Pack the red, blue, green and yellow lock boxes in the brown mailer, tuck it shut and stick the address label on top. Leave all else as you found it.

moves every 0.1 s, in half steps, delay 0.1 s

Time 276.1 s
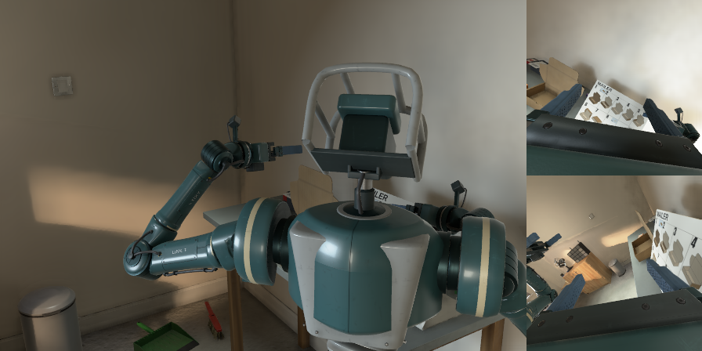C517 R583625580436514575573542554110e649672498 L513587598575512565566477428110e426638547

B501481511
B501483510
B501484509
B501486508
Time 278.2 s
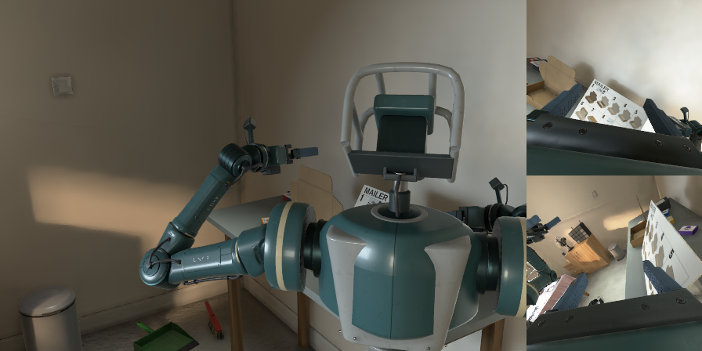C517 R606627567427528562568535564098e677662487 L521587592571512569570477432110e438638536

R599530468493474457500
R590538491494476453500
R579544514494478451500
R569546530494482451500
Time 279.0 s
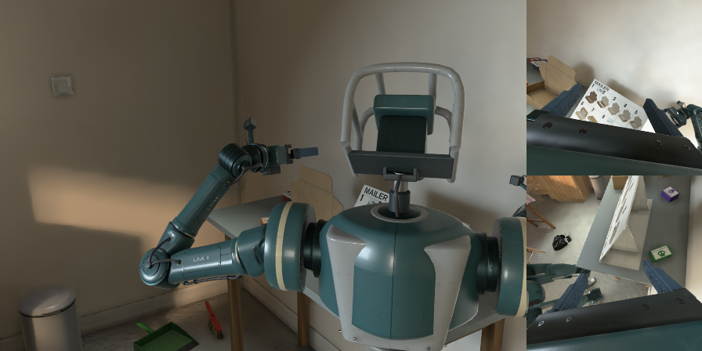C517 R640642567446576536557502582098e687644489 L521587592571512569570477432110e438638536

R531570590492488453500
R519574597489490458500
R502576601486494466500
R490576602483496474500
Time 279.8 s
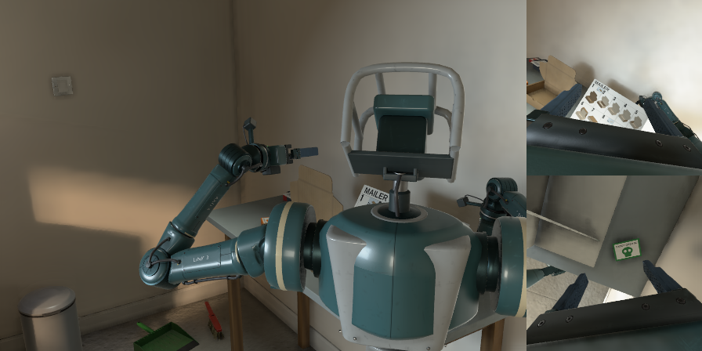C517 R645672605483598511543497590098e668640529 L521587592571512569570477432110e438638536

R488526535
hold
R498504502
hold
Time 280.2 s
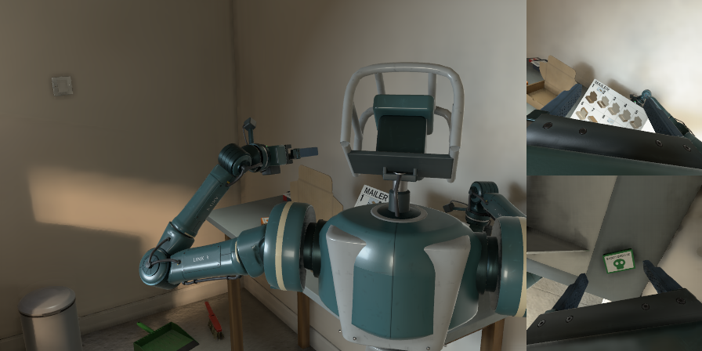C517 R643678613488599506544500590098e660638537 L521587592571512569570477432110e438638536

hold
hold
R498500502
hold
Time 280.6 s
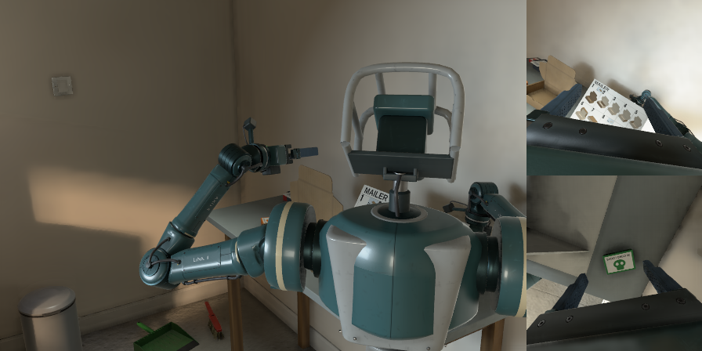C517 R642679613488599506544500590098e660638537 L521587592571512569570477432110e438638536

hold
hold
R503526504
R507554507e488522499
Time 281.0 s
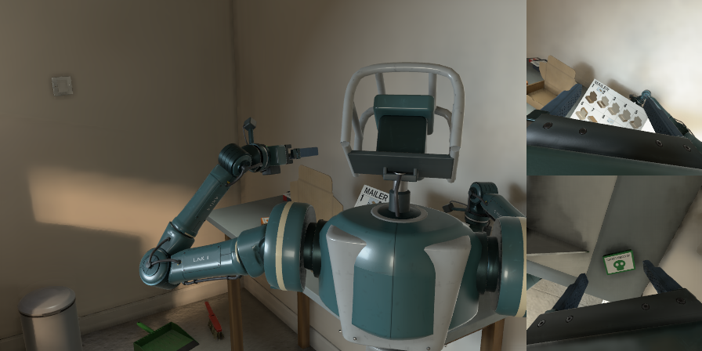C517 R642679614487599507544500590098e660638537 L521587592571512569570477432110e438638536

R511578507e484530498
R509584509
R505576507
R500558504
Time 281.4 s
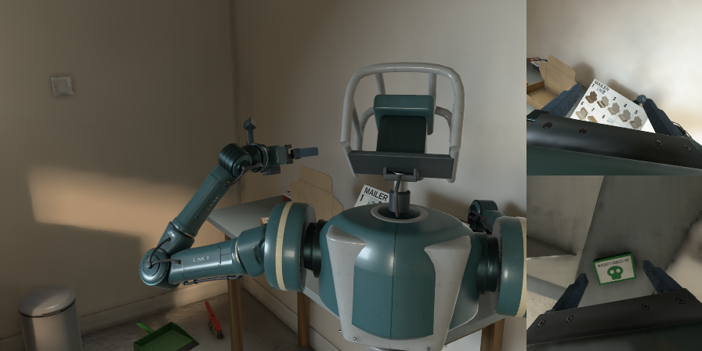C517 R644695615487599506544500590098e657643537 L521587592571512569570477432110e438638536

R500530502500502500500
hold
hold
R498500500500500500470
R500500500
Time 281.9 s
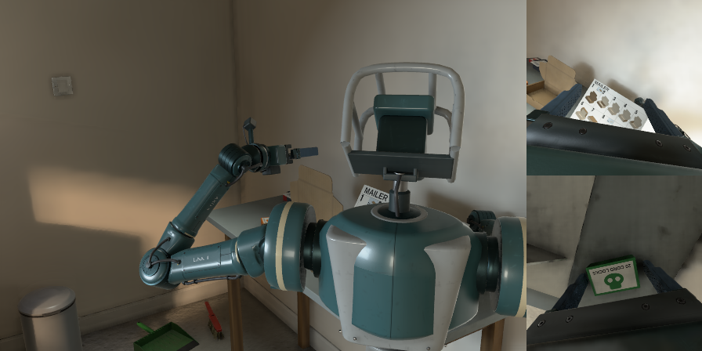C517 R644700616487599506545500589098e655645537 L521587592571512569570477432110e438638536

hold
hold
hold
hold
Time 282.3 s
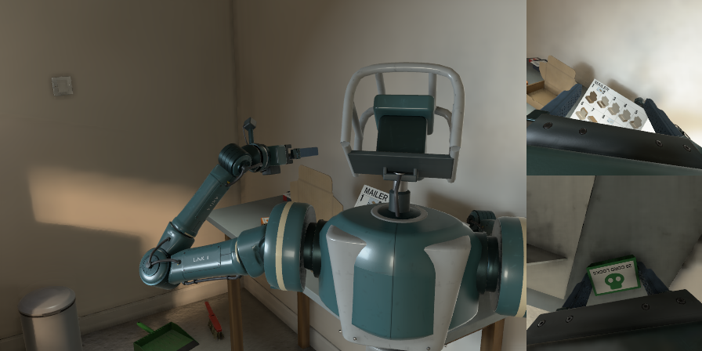C517 R644700616487599506545500589075e655645537 L521587592571512569570477432110e438638536

R500496500
R501484494
R503468488
R504452482
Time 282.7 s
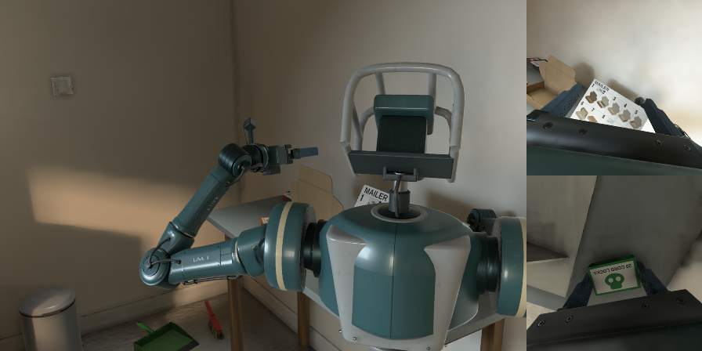C517 R644698615487599506545500589073e655645537 L521587592571512569570477432110e438638536

R506440481
R504444482
R504458486
R503478492
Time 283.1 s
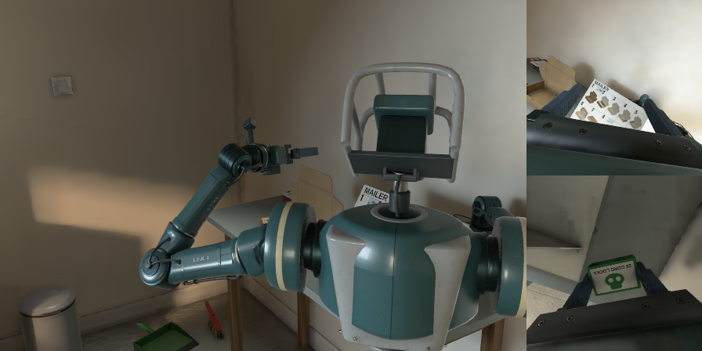C517 R645687611487599506545500589073e661643534 L521587592571512569570477432110e438638536

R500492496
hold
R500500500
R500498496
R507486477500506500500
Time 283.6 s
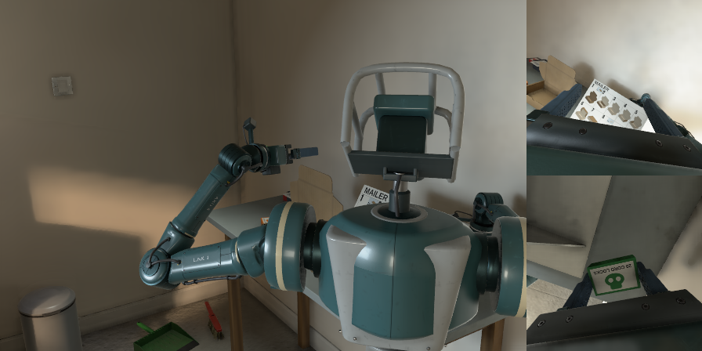C517 R645685610487599506545500589073e662642534 L521587592571512569570477432110e438638536

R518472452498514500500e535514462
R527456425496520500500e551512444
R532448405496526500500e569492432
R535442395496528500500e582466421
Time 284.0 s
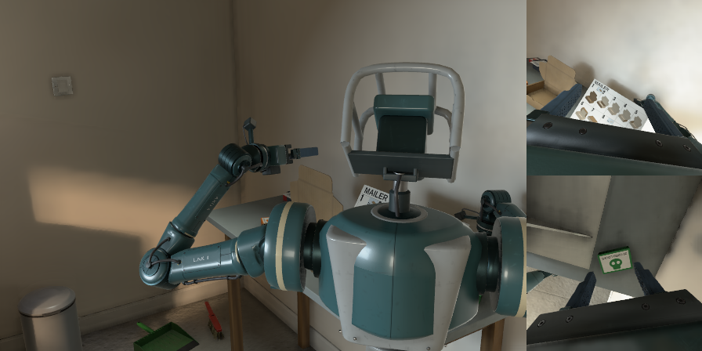C517 R648680601488599506552501585068e669644527 L521587592571512569570477432110e438638536

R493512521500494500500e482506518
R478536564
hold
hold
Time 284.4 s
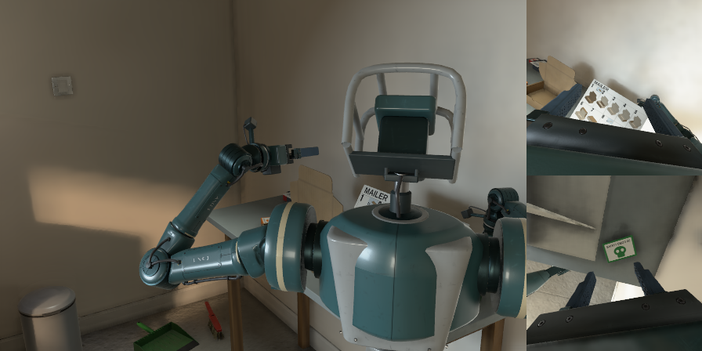C517 R648679599488599506554501584068e670644525 L521587592571512569570477432110e437638536

hold
R499516512503496504529
R495532522505494509500
R497542522507494509500
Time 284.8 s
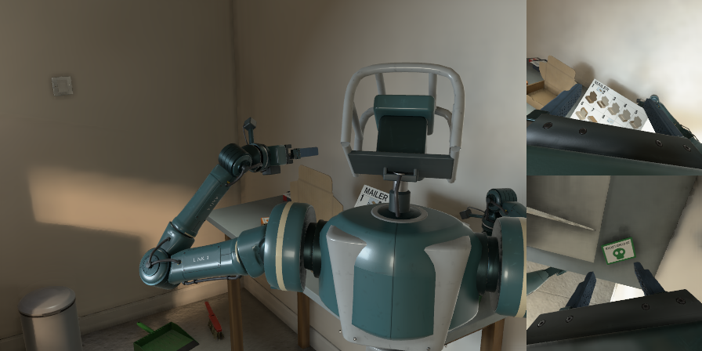C517 R649679599488599507554501584069e670644524 L521587592571512569570477432110e438638536

R495544522507494509500
R494546517505496507500
R492544513503496504500
R493544509
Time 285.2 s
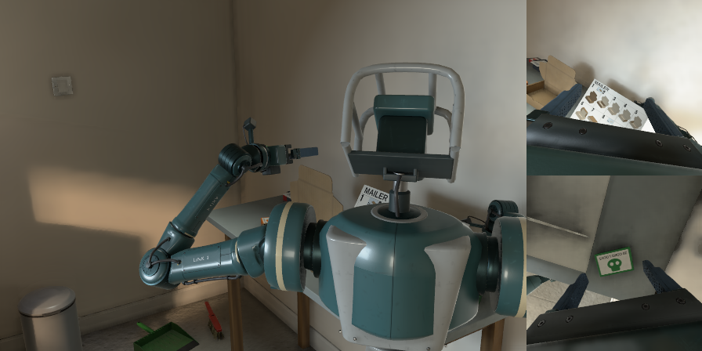C517 R648688604481598511550500587097e668647525 L521587592571512569570477432110e438638536

R493544507
R491542505
R494538503
R496524502
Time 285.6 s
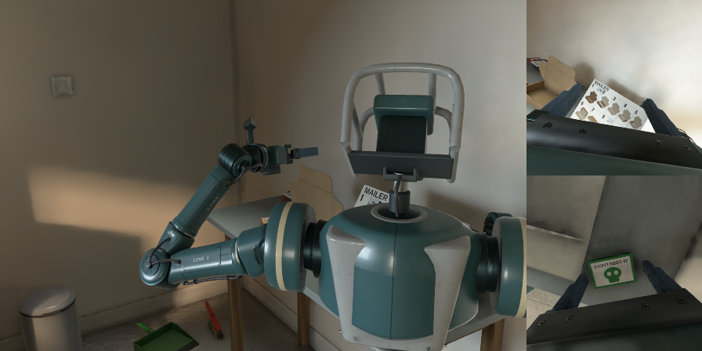C517 R646698605480597511549500587097e666650525 L521587592571512569570477432110e438638536

hold
hold
R500500500500500500469
hold
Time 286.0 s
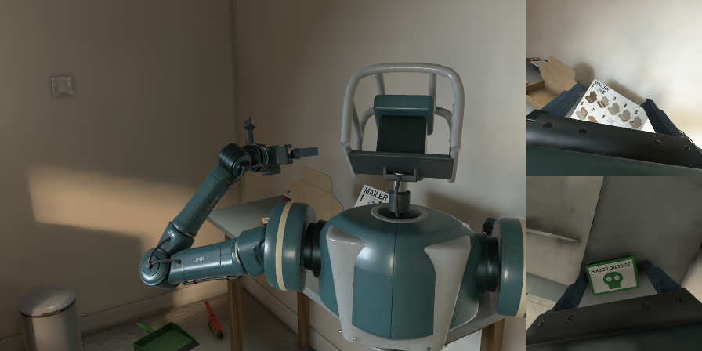C517 R646701605480597511549500587097e665651525 L521587592571512569570477432110e438638536

hold
hold
hold
hold
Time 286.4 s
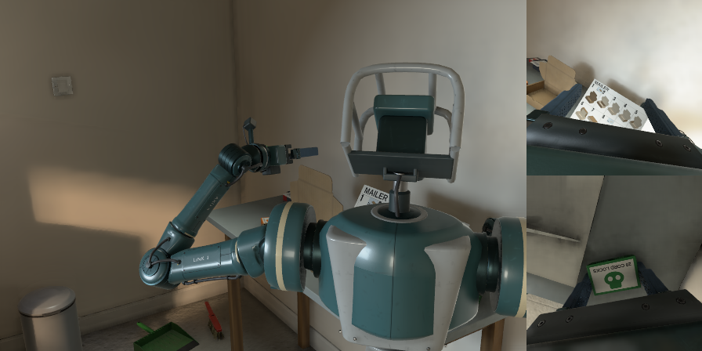C517 R646701605480597511549500587074e665651525 L521587592571512569570477432110e438638536

R500496500
R502484496500500500492
R505466493
R510450487
R510440485
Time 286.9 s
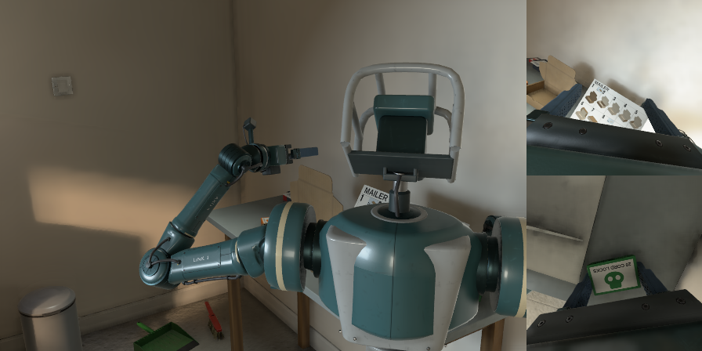C517 R646697605480597511549500587073e666650524 L521587592571512569570477432110e438638536

R508446485
R505458489
R503476494
R502492498
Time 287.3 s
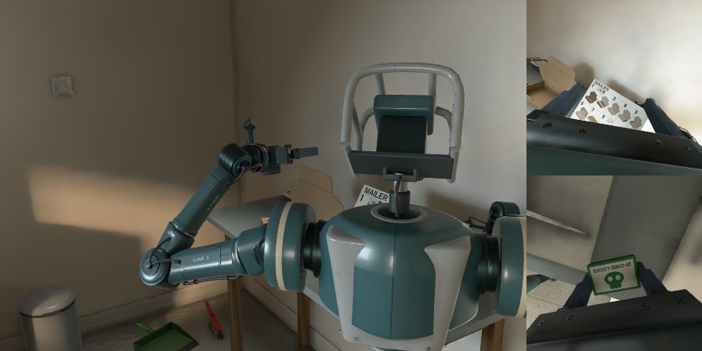C517 R648687602480597511549500587073e670647523 L521587592571512569570477432110e438638536

hold
hold
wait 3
R500500498
hold
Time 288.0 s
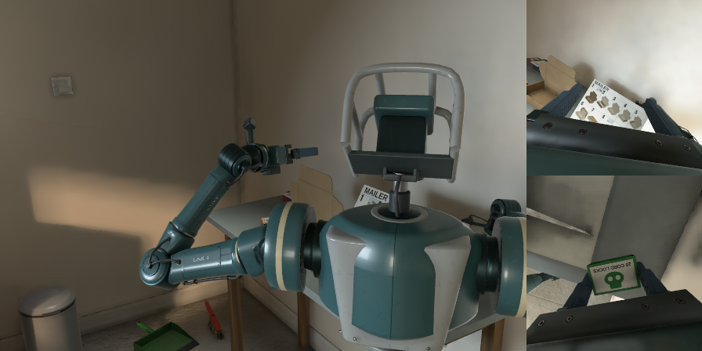C517 R648686602480597511549500587073e670646523 L521587592571512569570477432110e438638536

hold
hold
R507482479500510500500
R515462456498518502500e526502467
R522440432496526503500
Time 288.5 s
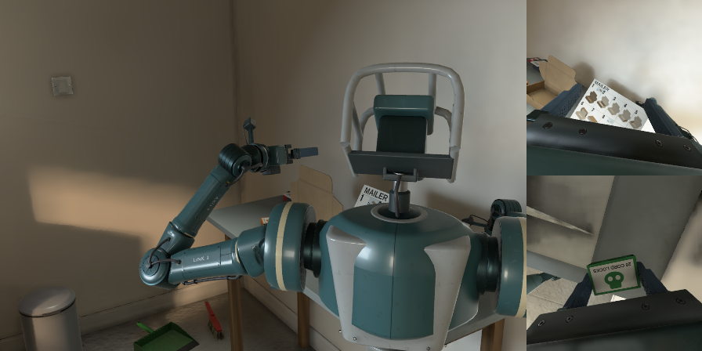C517 R648684600481597512551500586073e672646521 L521587592571512569570477432110e438638536

R522428418494532503500
R511422411494536503500e554466438
R495420409491536505500e556446440
R472422412491532509500e546442449
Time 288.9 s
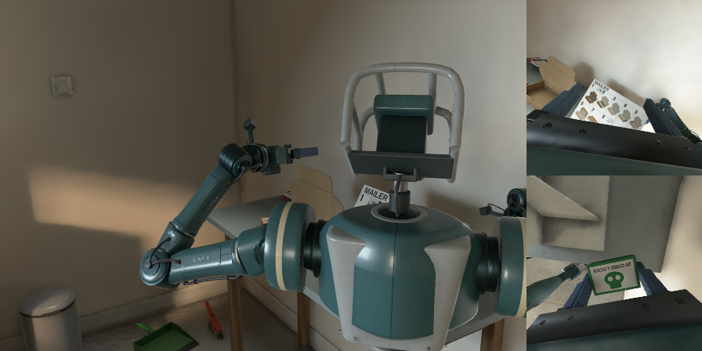C517 R652670584482597513569503573073e681644509 L521587592571512569570477432110e438638536

R448428417491530511500e532448466
R424440426491528511500e516466488
R411452437491530507500e505468509
R407472451496536503500e498480520
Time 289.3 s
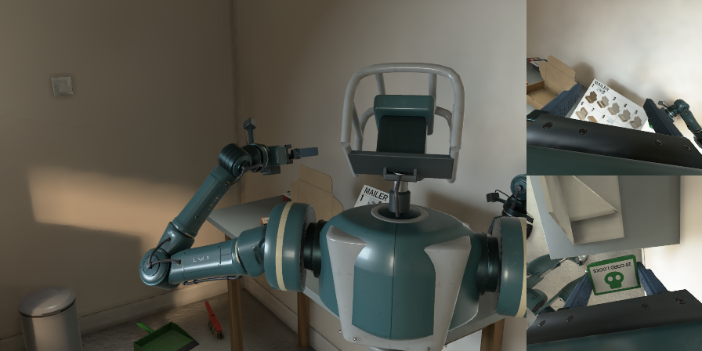C517 R642656567479597513583511555073e688633502 L521587592571512569570477432110e438638536

R410492459498542498500e490488533
R421506468501546494500e483496544
R430514476503546492500e478484550
R438520480503546490500e477472554
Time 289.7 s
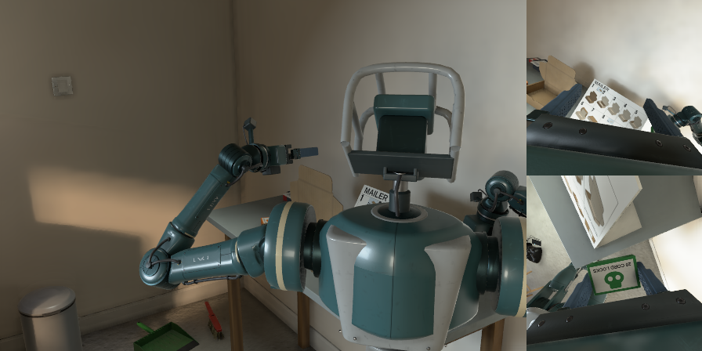C517 R624653559485597517595510529073e686630508 L521587592571512569570477432110e438638536

R446522483503542490500e473464557
R459520489503534492500e474468549
R471516492503526494500e475472539
R484508496500516496500e485482524
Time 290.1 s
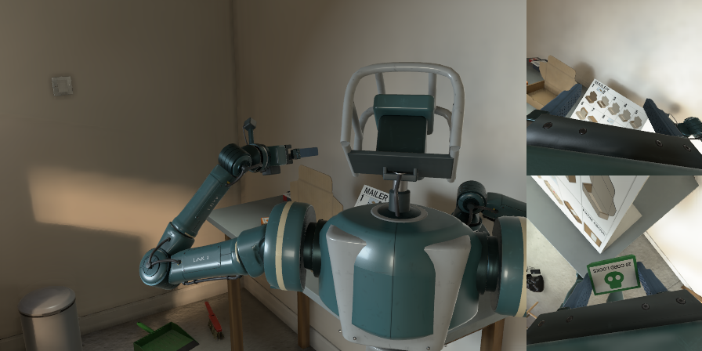C517 R612657556498597522600502500073e681624519 L521587592571512569570477432110e438638536

hold
hold
R502500500
hold
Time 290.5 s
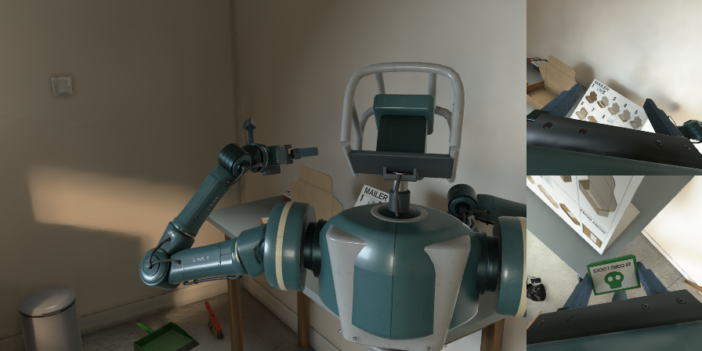C517 R610658555501597522600500493073e679622522 L521587592571512569570477432110e438638536

hold
B500502499
B501504498
B502506497
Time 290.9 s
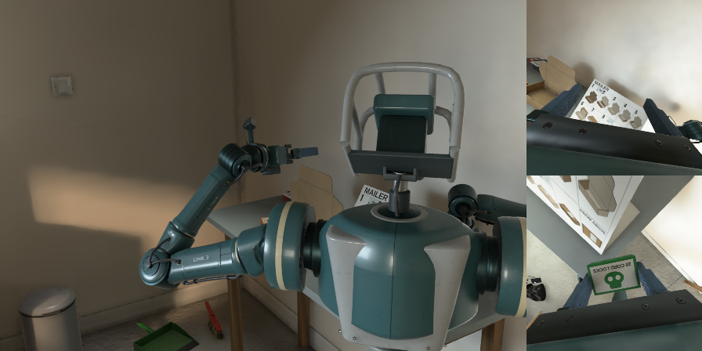C517 R610658555501597522600500492073e679622522 L521587592571512569570477432110e437638536

B502507496
B502509495
B502510494
B503512494
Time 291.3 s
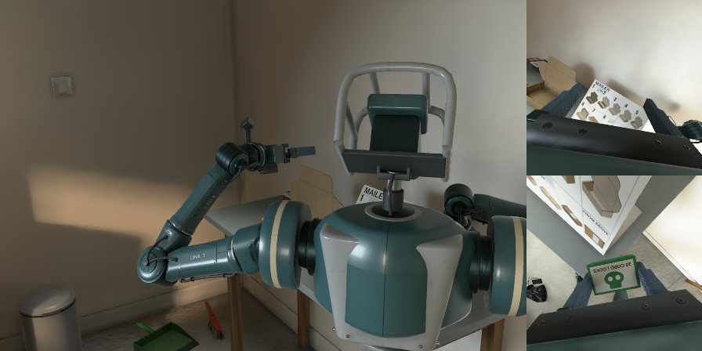C517 R608658557502597522600500491073e677622522 L519587594572512568569477431110e435638539

B503513493
B503515492
B504516491
B504518491
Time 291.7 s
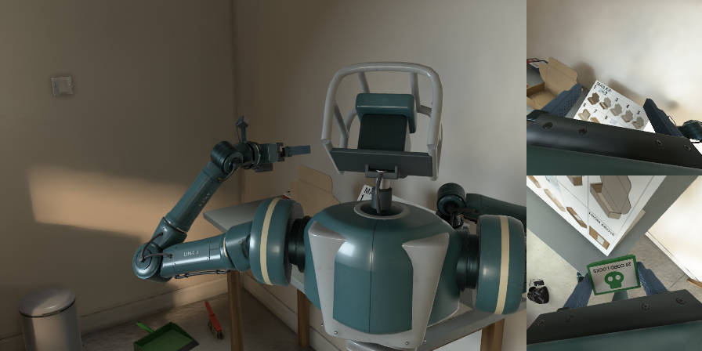C517 R605658558502597522599500489073e673622523 L516587598574512567567477430110e432638544

B505519490
B505520489
B505522488
B505523487
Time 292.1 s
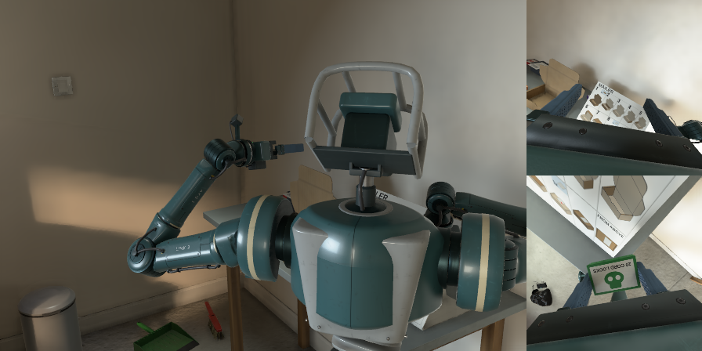C517 R600658561503597522599500486073e667622523 L513587604576512564565477428110e427638552

B506525487
B507526486
B507527485
B507528485
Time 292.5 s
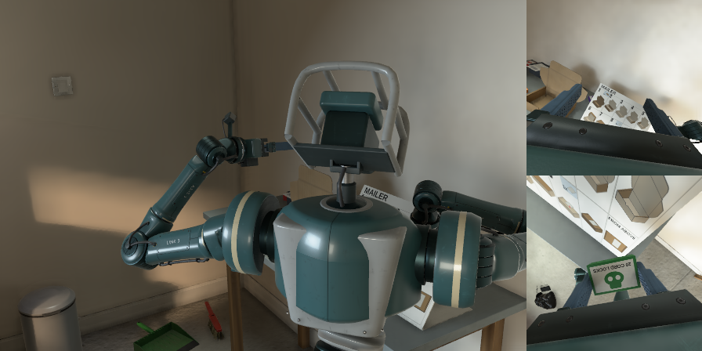C517 R594658565504597522598500482073e660622524 L508587611578512561562477425110e420638562

B507529484
B507531483
B508532483
B508533483
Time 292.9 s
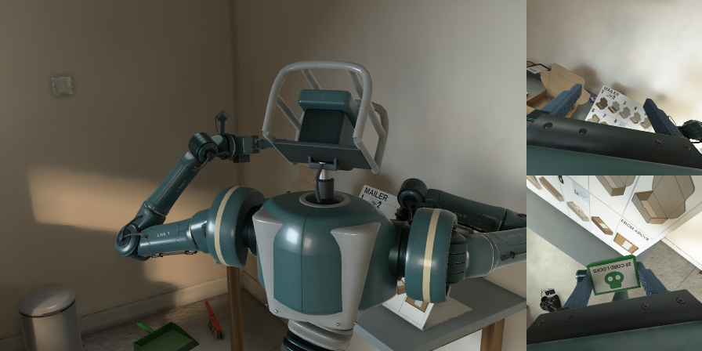C517 R586658570505597522597500477073e651622526 L503587619581512557559477422110e414638575

B509534482
B509535481
B509535481
B509536480
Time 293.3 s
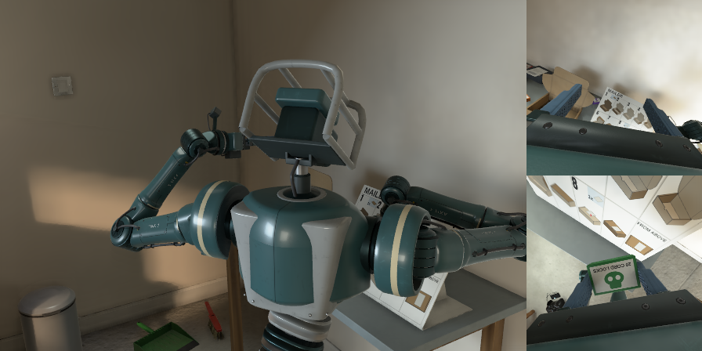C517 R578658576506597522596500472073e641622529 L498587630584512553554477419110e406638590

B509537480
B509538479
B509539479
B510540478
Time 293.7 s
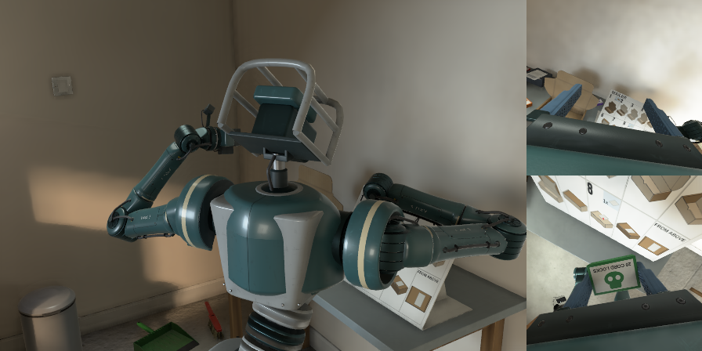C517 R570658582507597521594500467073e629622532 L493587641587512548549477416110e399638607

B510540479
B510541478
B510541478
B511542477
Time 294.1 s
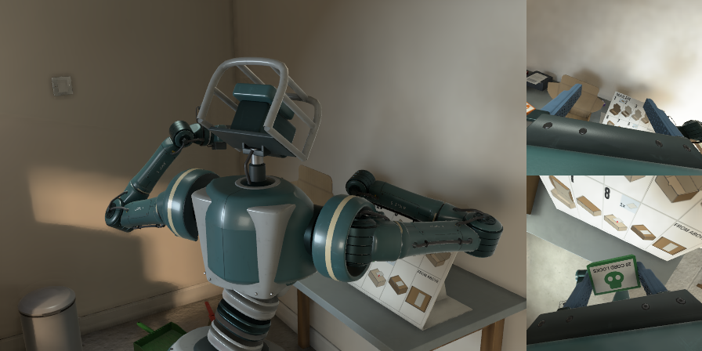C517 R562658590508597521592500461073e618622536 L489587654590512542544477413110e392638625

B511541478
R500500500 B511542477
B510542477
B510543477
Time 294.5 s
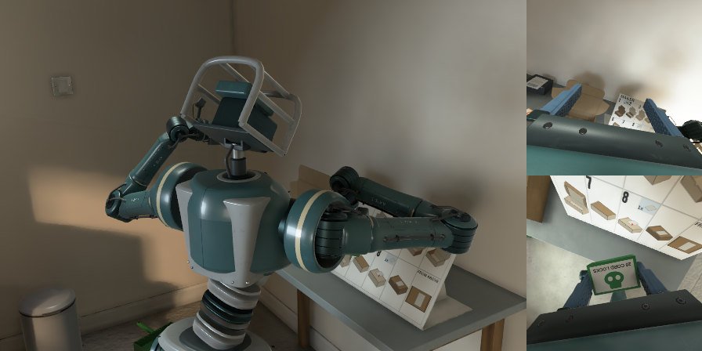C517 R553658599510597520589500455073e606622541 L485587668592512536538477410110e387638645

B511543477
B511543477
B511543477
B511543477
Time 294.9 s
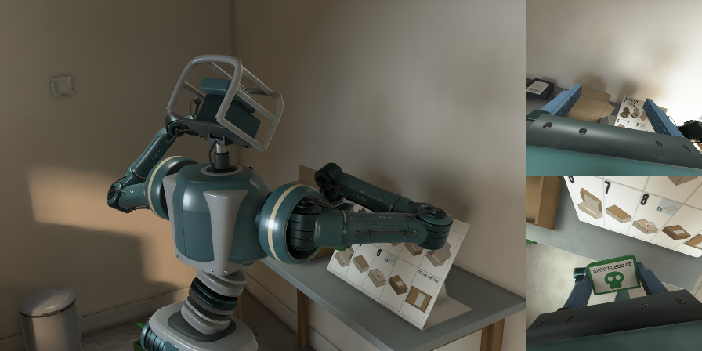C517 R545658609511597519586500449073e594622548 L482587682595512530532477408110e382638666

B511543477
B511542477
B510542477
B510542477
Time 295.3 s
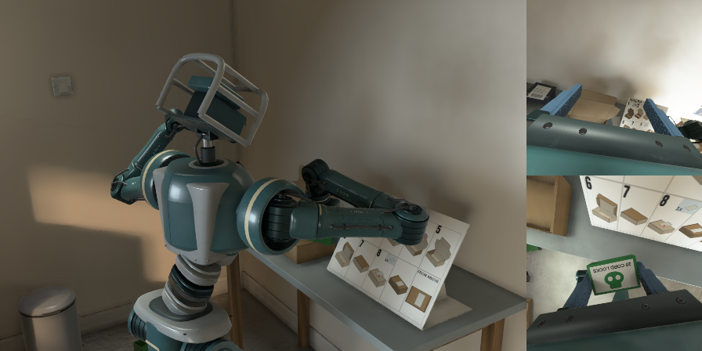C517 R538658619513597519582500443073e582622555 L479587696596512524526477406110e379638687

B510541478
B511541478
B511540478
B510540478
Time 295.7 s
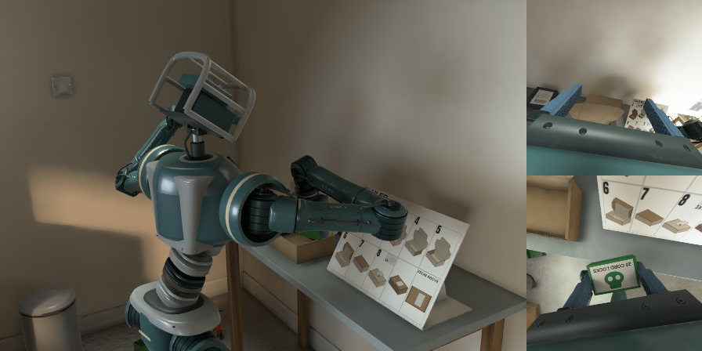C517 R532658629514597518578500438073e572622562 L478587710598512517520477405110e378638708

B510540478
B510540479
B509538480
B509537480
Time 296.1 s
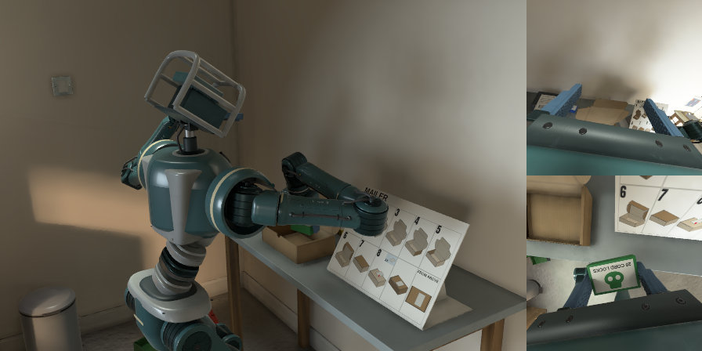C517 R527658640515597517574500433073e562622570 L478587724599512511514477404110e378638728

B509536480
B509536480
B509536481
B509535481
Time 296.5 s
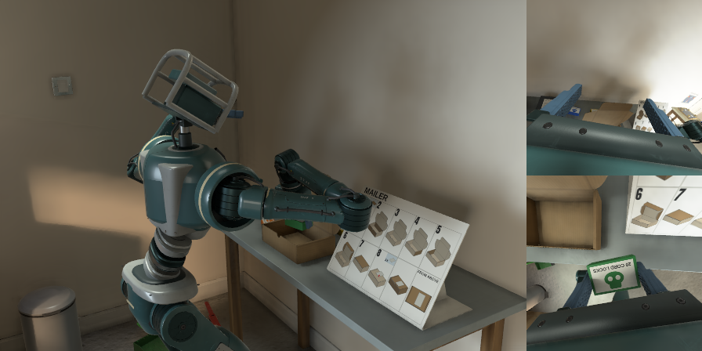C517 R522658649516597516570500429073e554622578 L479587736599512505508477403110e379638746

B508533482
B508532483
B507531484
B507530484
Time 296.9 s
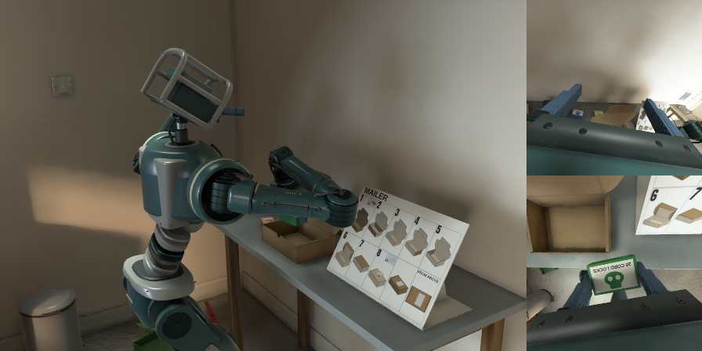C517 R519658658517597515567500425073e546622585 L480587747599512500503477403110e381638762

B507528484
B507527485
B507526486
B506525486
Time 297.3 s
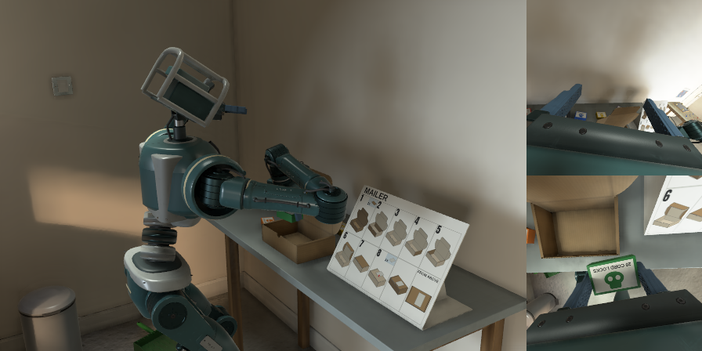C517 R516658666517597514563500422073e540622592 L481587756599512496499477403110e383638776

B506524487
B505523488
B505521489
B504520489
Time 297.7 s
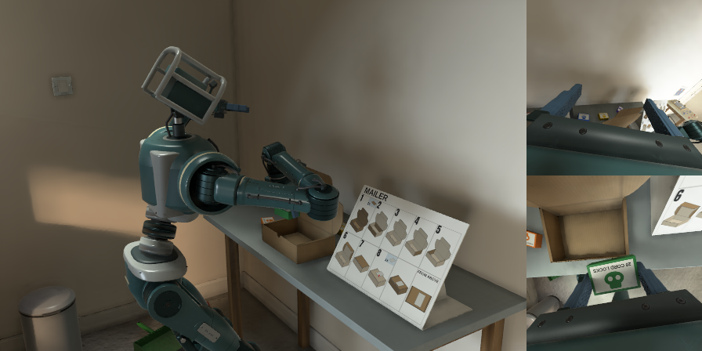C517 R514658673518597514560500420073e536622598 L483587764599512492495477403110e385638788

B504518490
B504517491
B504515492
B504514493
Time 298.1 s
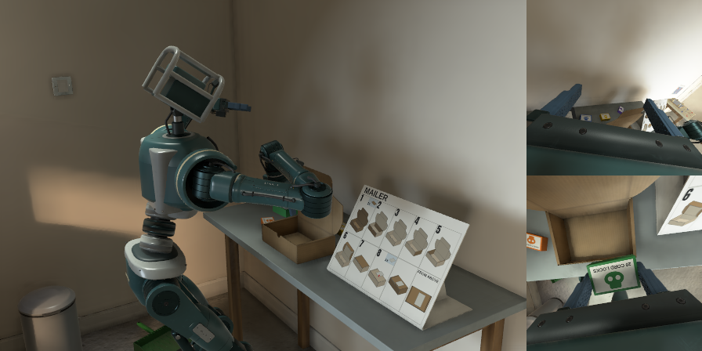C517 R513658677518597513558500419073e532622603 L484587770599512489492477403110e387638797

B503512494
B502510494
B502509495
B502507496
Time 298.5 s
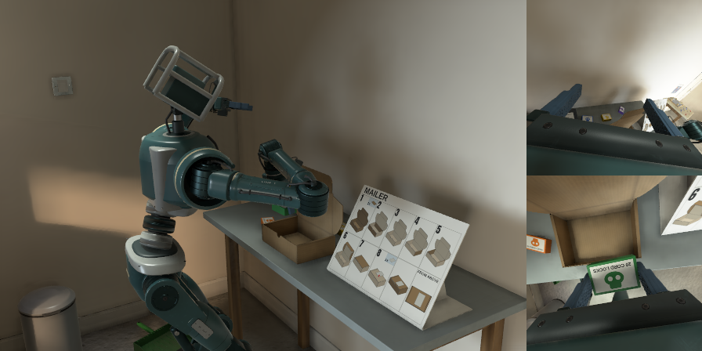C517 R512658681518597513556500417073e530622606 L485587774598512487490477403110e389638803

B501506497
B501504498
B501503498
hold
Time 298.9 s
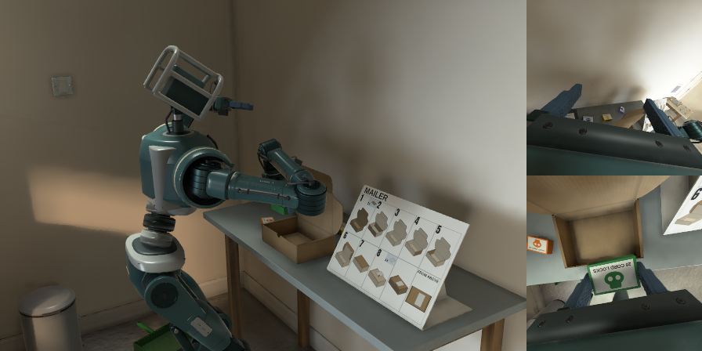C517 R512658682519597513556500417073e529622607 L485587775598512487490477403110e390638806

hold
hold
R511522505500502500500 L508520515503500490466
R527546513500504500500 L520542531506500481500
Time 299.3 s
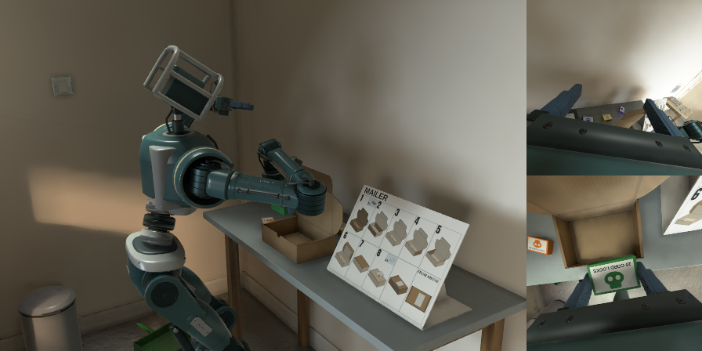C517 R512658682519597513556500417073e529622607 L486587776598512487489478403110e390638806

R538572519500508500500 L535572543509502473500
R546584522500508500500 L547590544514504471500
R546594522500508500500 L560604533517510476500
R542598519500508498500 L573608517520516484500
